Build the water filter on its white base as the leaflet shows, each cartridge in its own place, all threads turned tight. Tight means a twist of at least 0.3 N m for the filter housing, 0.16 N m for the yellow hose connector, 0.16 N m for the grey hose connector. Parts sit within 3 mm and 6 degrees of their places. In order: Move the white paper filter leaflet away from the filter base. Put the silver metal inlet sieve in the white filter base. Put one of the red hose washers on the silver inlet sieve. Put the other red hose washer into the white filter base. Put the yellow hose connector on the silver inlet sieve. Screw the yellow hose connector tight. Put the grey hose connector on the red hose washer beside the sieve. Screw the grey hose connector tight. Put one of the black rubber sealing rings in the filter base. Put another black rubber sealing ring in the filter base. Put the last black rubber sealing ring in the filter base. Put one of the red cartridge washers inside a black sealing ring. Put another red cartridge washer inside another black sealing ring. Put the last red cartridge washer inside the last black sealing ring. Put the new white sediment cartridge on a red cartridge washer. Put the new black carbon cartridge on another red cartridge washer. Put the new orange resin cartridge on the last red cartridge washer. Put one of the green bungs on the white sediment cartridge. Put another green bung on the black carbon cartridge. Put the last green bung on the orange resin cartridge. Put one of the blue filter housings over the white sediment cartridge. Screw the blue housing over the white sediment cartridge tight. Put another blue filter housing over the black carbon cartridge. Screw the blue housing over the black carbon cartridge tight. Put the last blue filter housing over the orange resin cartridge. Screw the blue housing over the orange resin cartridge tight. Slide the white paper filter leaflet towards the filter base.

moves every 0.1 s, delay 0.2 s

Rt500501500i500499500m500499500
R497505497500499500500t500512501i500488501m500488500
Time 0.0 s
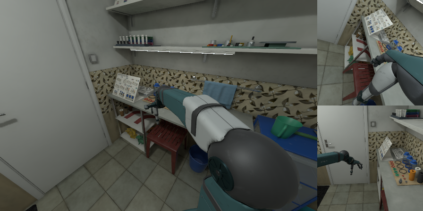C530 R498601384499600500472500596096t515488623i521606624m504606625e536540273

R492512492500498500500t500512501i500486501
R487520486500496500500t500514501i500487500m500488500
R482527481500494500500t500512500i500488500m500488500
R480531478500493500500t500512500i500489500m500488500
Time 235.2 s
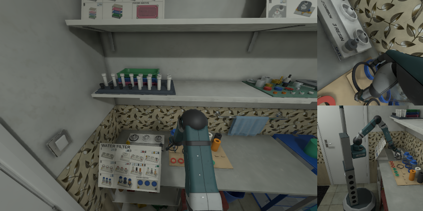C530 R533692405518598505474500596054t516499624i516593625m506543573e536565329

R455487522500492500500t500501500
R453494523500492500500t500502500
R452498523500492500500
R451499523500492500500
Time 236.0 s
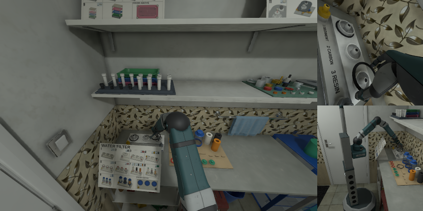C530 R495682423517598508452501588051t516501624i516592625m506543573e521571332

R465506516501495500500
R473509512501497500500
R483512507500498501500t499502500i499498500
R492513504
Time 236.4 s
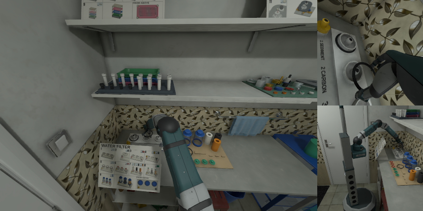C530 R478684432516598510445501583050t516502624i516591625m506543573e513581337

R496508501
hold
R500500499
hold
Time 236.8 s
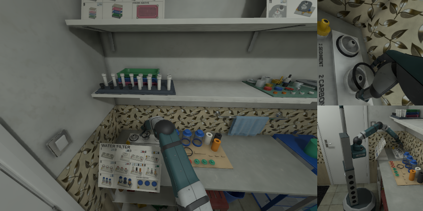C530 R473688434515598510443501582049t515503624i515590625m506543573e510586339

R500501500
R499502502498504503500t500502500i500498500
R499504504495508505500
R499506505494510506500
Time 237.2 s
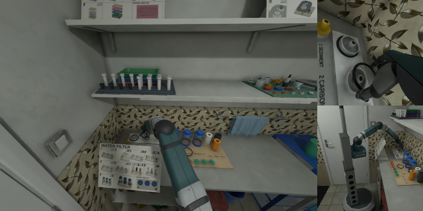C530 R472688434515598510443500582049t515503624i515590625m506543573e510586339

R499506504494510505500
R499508503494506502500
R499509502494502499500
R499510501494500498500
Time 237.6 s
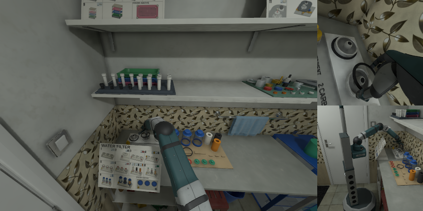C530 R472691435508600500455504589047t515504624i515589625m506543573e510590341

R500508501496500499500
R500505500498500499500
R501504499
R502503497
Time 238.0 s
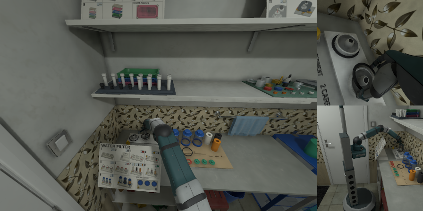C530 R471695436510599492457512589047t515504624i515588625m506543573e509596343

R504502495
R506502492501501501500
R507503490502501501500
R505503493505500502500
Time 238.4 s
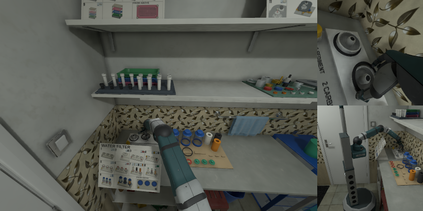C530 R472696434511599491457512589050t515502624i515591625m506543573e509596343

R502504495506500502500
R501504498506500502500
R500504500506500502500t500502500i500494501
Rt500501500i500498500
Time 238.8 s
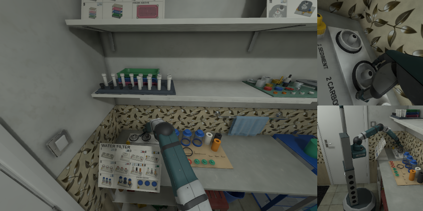C530 R474697432508600498457505590052t515502624i514596624m506543573e510591341

Rt500500501i500502500
Rt500498500i500503500
Rt500496500i500504500
Rt500488498i501510499m500500501
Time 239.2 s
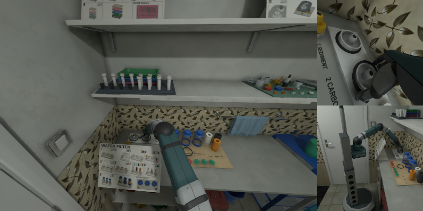C530 R474698432506600503457499590055t515500624i514597624m506543573e510591341

Ri501506500
Rt500494499i501502500m500500501
R499500500i501497501
Rm500500501
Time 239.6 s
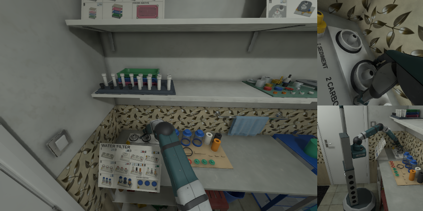C530 R474698432506600503457500590070t515490623i515607623m506543573e510591341

R500500500t501501501
hold
hold
hold
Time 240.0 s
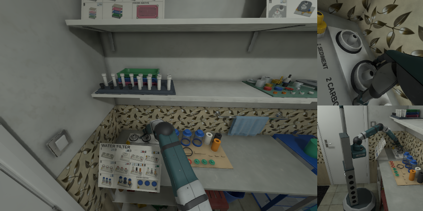C530 R473698432506600503457500590070t515488623i516604624m506543574e510591341

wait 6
R500501500
hold
hold
hold
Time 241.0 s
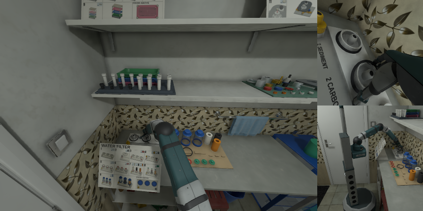C530 R473699432506600503457500590069t515489624i516604624m506543574e510591341

R499490501
R499481502501500501500
R498479506504501502500
R496482511506502504500t500505501i500491502
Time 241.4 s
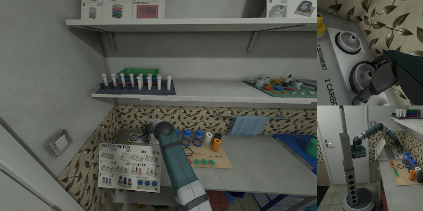C530 R473696433506600504457499590069t515489624i516604624m506543574e510590341

R495484515508504506500t500512501i500483502
R495485516509505508500t500513501
R495487514509504507500t499511500i499490500
R496491512507503506500t499509499i499491499
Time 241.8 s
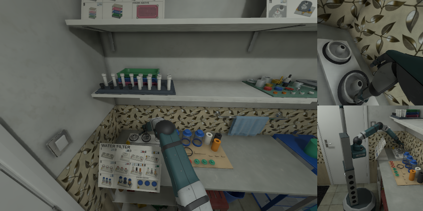C530 R471688438499599513462487591054t516498625i516591626m506543574e511587340

R497499509505502504500t500509499i500491499
R498505506503501502500t500510500i500489500
R499508503t500511500i500489500
R500510501t500510500i500495500
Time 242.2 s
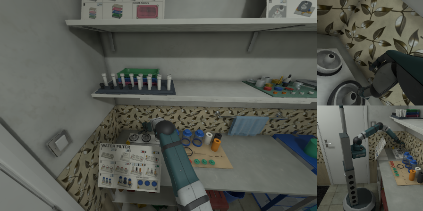C530 R469686443492597522467476591036t515510624i515579625m506543574e511588340

R500510501t500501500
R500510501t501506499i501490498m500500499
R500511500t500503500i500497500m500501500
R500510501t500504500
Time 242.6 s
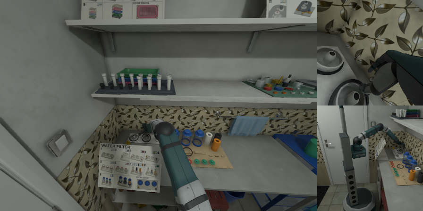C530 R469690444492597523467476591024t515519624i515572625m506543574e510591342

R499507504t500508499i500494499m500500499
R498504507t501519495i502481494m500500497
R497502509t500499500i500502500m500500501
R497500510m500500502
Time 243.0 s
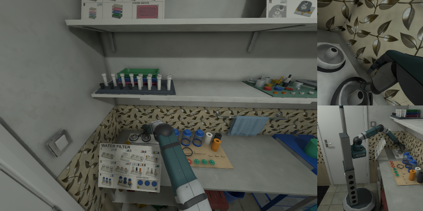C530 R469694445492597523467476591012t515527624i516565624m506544573e510595343

R497500509i499512503
R498499508
R499500505
hold
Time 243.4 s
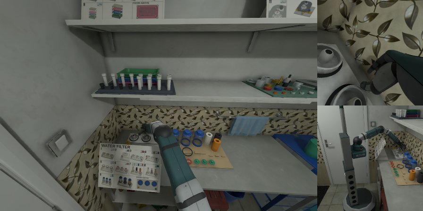C530 R467694449492597523467476591017t515524624i516569625m506544574e510599344

hold
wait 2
R500488500
R501477500
R503474497
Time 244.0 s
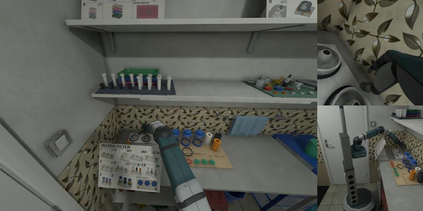C530 R467694450492597523467476591018t515523624i516569625m506544574e509600345

R508478494500501500500t500494500i500507500
R516483488499502500500t500482500i500519500
R524488481498503500500t500471500i500529500
R532493474497505500500t500474500i500525499
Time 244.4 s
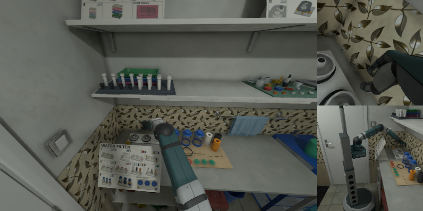C530 R469684449492597523467475591020t515522624i516571625m506544574e511592342

R538497470497506501500
R541500469496506501500
R542501469496507500500
R542502469496507501500
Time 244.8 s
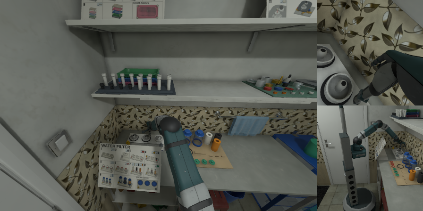C530 R482680438492597521474478594066t515492624i515602625m506544574e517579337

R542502469495508501500
R543502469495509501500
R543503469495509502500
R543503469496510502500
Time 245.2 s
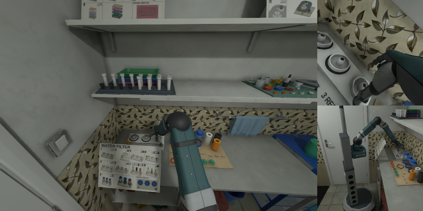C530 R499681425493598516484483597067t515491624i515603625m506544574e524569331

R544504470496510502500
R545504472496510501500
R546504474495511502500
R548504477496512502500
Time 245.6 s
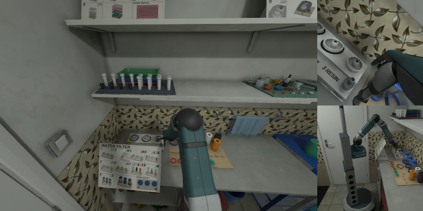C530 R518682411492599512499488599067t515491624i515603625m506544574e531562325

R550504481496513502500
R552506487496513502500
R554507494497513501500
R553508500497512501500
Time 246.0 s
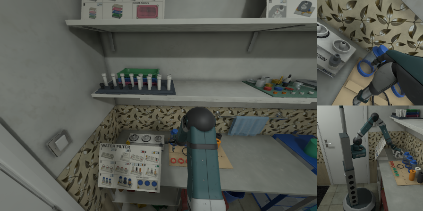C530 R537684401490599508517494598067t515491624i515603625m506544574e539559322

R549509504497511501500
R540512505498508501500
R530515505499506500500
R519516504
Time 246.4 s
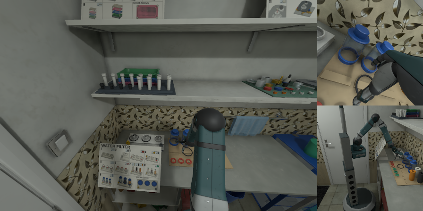C530 R558687400489599505535499594067t515491624i515603625m506544574e548561323

R510515502500502500500
R505509500
hold
hold
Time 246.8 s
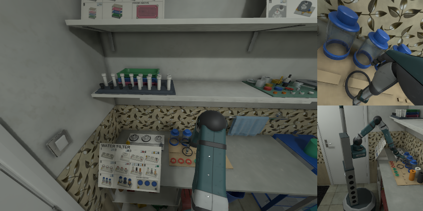C530 R567694402489599505541500591067t515491624i515603625m506544574e553566328

hold
R500511500
R500522500
R500524500
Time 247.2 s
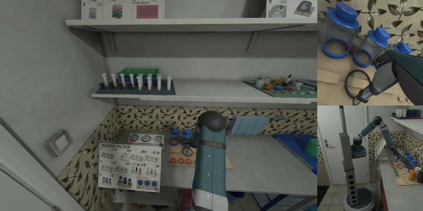C530 R568695402489599505541500591067t515491624i515603625m506544574e553567328

R500521500
R499516500
R500511500
R500505500
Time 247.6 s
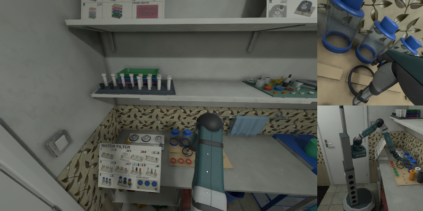C530 R567703401489599505541500591067t515491624i515603625m506544574e555573333

hold
hold
Rt500505501i500495501
Rt500503501m500500499
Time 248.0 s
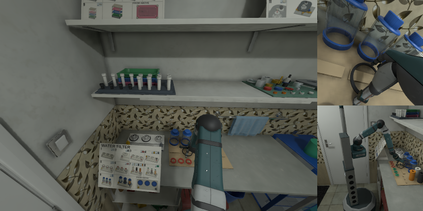C530 R567707402489599505541500591067t515491624i515603625m506544574e555576335

Rt500503500m500500499
Rt500501500i500497500
Rm500500499
Rt500502500m500500498
Ri500498500
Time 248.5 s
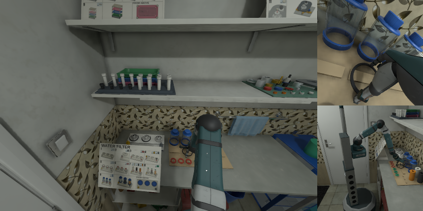C530 R567707402489599505541500591061t515495625i515598625m506544574e555575335

hold
hold
R500491500t500501500
R498482500500499500500
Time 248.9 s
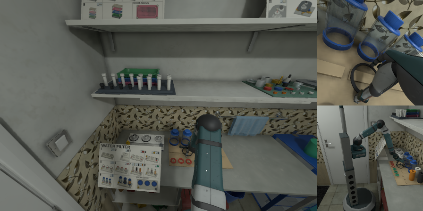C530 R567707402489599505541500591059t515496625i516595625m506544572e555575335

R491479499500498500500m500500501
R483480498500496500500i500499500
R470480498500494500500
R458481498500492500500t500501500
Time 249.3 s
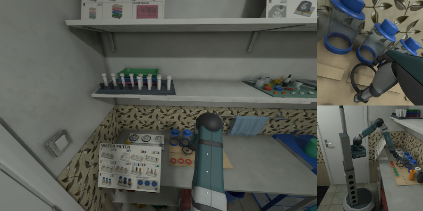C530 R566701402489599505540500592058t515496624i516595625m506544572e553571332

R452482499500490500500
R450483501500489500500t500501500
R449484506499489500500i500499500
R450485513499490501500t499500500i500503500
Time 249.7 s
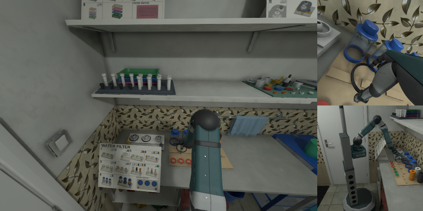C530 R550693401489599504529499596057t516497624i516595625m506544573e545564327

R453487523500491501500t500501500i500499500
R457488531500492500500t500499500i500502500
R460491535500493500500t500501500i500499500
R461494537500493500500t500502500i500497500
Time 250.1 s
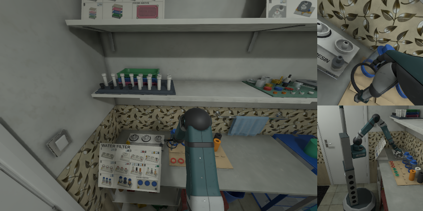C530 R529686406488599502514500599058t515497624i516596625m506544573e536562326

R463497537500494500500
R466500534501495501500
R471504528501496501500
R479508521501497500500
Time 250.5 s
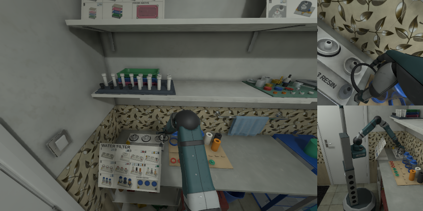C530 R513683422488599500503501600057t515497624i516594625m506544573e530569331

R487511513t500502500i500498500
R493512507
R497508503
R499503500500500500500
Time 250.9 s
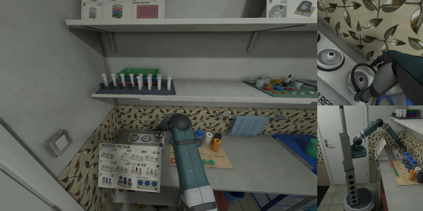C530 R504687431488599499499500600055t515498624i516593625m506544573e525577337

hold
Rt500502500i500498500
R500500501
R501505503498500500500
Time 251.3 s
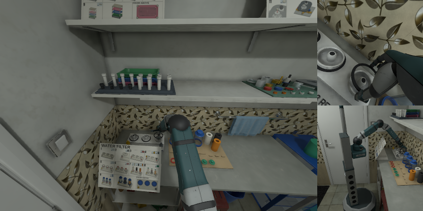C530 R503689432488599499498500600053t515499624i516592625m506544573e525578338

R501509505496500499500
R500512505494500499500
R500511504493500499500t500502500i500497500
R500510502494500499500
